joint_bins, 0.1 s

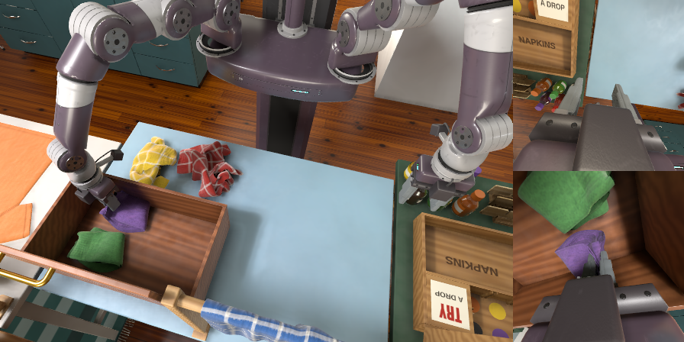R joints 23 72 -6 78 7 37 -17, 524 -366 873, 1 7 -100, -21 -98 -7, 10. L joints 31 39 -18 121 0 37 -31, 395 386 1055, 1 0 -100, 0 -100 0, 56. Torso joints 793. Base. Camera 802 121 1657, -53 -14 -84, -27 96 1

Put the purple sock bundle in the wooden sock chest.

130 132 128 123 128 129 126 20 128 128 128 128 128 128 128 153 128 128 128 128
